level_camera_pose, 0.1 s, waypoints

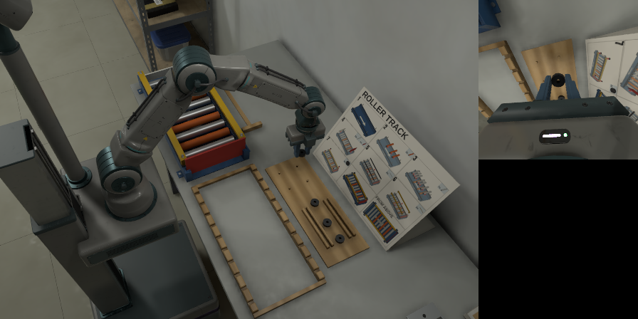R 199 1049 840, 0 100 0, 95 -1 30, 27. Base. Camera 1967, 0 79 61, 100 0 0
R550762460500600500595499530027 B500500500

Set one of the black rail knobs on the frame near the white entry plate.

R546759466500600500593500537016
